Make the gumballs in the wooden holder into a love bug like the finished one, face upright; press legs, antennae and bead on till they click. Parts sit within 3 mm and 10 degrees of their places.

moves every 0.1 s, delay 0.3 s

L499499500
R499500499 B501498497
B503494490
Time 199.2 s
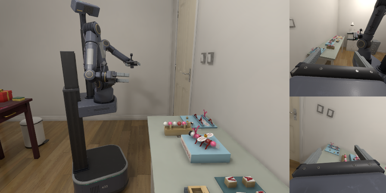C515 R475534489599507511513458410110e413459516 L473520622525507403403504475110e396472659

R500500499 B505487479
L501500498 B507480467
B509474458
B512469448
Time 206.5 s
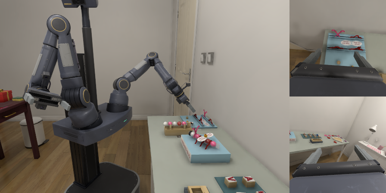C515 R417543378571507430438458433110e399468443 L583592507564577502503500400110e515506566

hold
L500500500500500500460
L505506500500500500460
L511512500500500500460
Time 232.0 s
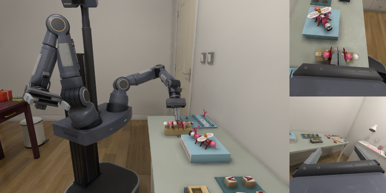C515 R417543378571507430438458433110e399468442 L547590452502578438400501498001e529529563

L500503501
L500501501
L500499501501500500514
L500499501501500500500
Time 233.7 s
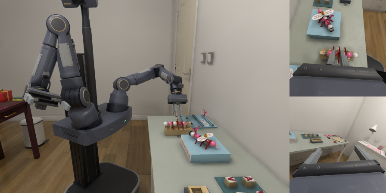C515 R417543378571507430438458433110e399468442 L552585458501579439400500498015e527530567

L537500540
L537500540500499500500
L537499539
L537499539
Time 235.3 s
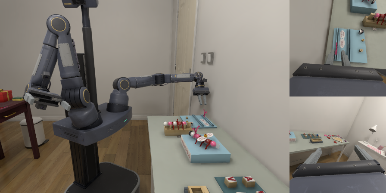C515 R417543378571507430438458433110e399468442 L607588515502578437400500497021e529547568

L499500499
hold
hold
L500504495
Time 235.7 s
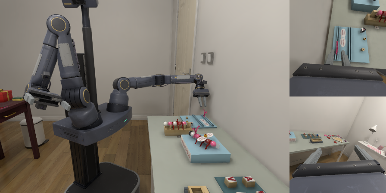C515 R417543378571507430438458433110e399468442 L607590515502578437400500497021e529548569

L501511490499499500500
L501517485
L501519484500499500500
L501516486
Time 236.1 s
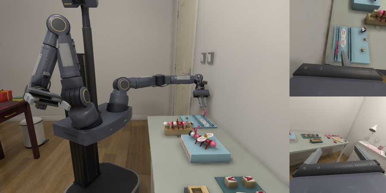C515 R417543378571507430438458433110e399468442 L608592513502578437400500496021e530549568

L500512489
L499506494
L498502497
L499500499
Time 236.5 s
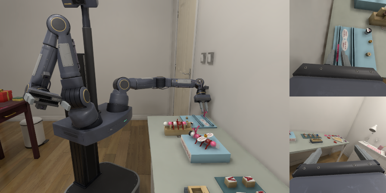C515 R417543378571507430438458433110e399468442 L608600507503578437400500495021e531553565

hold
L499499500500500500478
L499498500
hold
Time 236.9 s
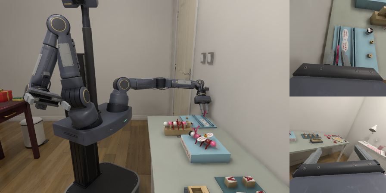C515 R417543378571507430438458433110e399468442 L608601506503578437400500495021e531554565

hold
hold
hold
hold
hold
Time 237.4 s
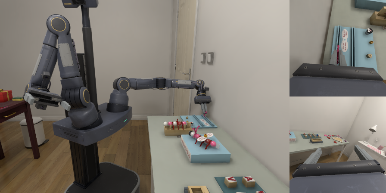C515 R417543378571507430438458433110e399468442 L608601506503578437400500495005e531554565

L499489500
L497478498
L489467492
L480464487
L470471479
L461482472
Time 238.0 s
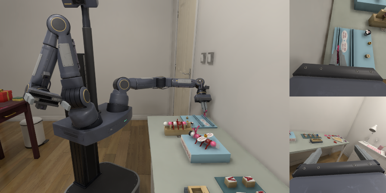C515 R417543378571507430438458433110e399468442 L607595506503578437400500495005e531550567

L456491468
L456493468499501500500
L455494467
L454494467
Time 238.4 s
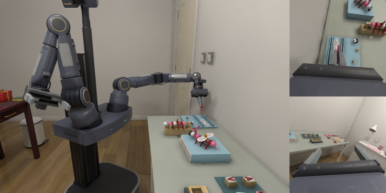C515 R417543378571507430438458433110e399468442 L594585496503578437400500495005e525543575

L455494468
L455494467500501500500
L456494467
L455494467
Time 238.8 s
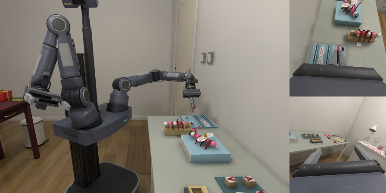C515 R417543378571507430438458434110e399468442 L576582483503577437400500496005e522537578

L456494468
L456494468500501500500
L456494467
L458495469
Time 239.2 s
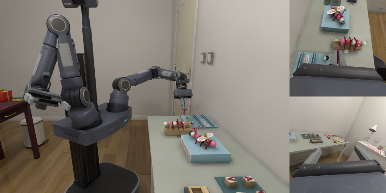C515 R417543378571507430438458434110e399468442 L557580469503578437400500496005e521529575

L464496474
L472499481
L484506489
L493512496
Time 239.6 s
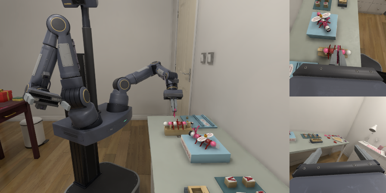C515 R417543378571507430438458434110e399468442 L539578456502578437400500497005e523520567

L498511499
L500506500
L500502500
hold
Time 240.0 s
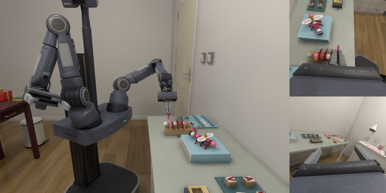C515 R417543378571507430438458433110e399468442 L533582452502578437400500497005e524519564

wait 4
L500500501
hold
hold
hold
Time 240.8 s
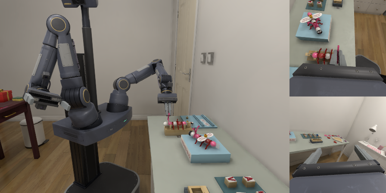C515 R417543378571507430438458433110e399468442 L534583452502577437400500497005e524519564

L499505501500501500500
L499512501
L499515501
L499513501
L498511501
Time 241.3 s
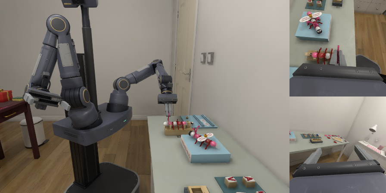C515 R417543378571507430438458433110e399468442 L534585452501577437400500498005e525520564

L498509500
L499509501
L499511501
L500511501
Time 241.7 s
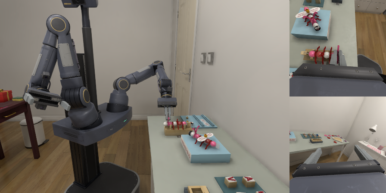C515 R417543378571507430438458433110e399468442 L533589452502577436400500498005e526522564

hold
hold
L500507501
L500504501
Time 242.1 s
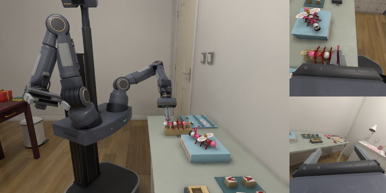C515 R417543378571507430438458433110e399468442 L533590452502576435400501498005e526522564

L500501501
L500500500501500500511
L499499500
hold
hold
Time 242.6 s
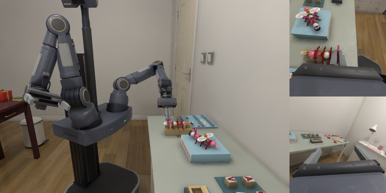C515 R417543378571507430438458433110e399468442 L533590452501577436400500498005e526522564

hold
hold
hold
hold
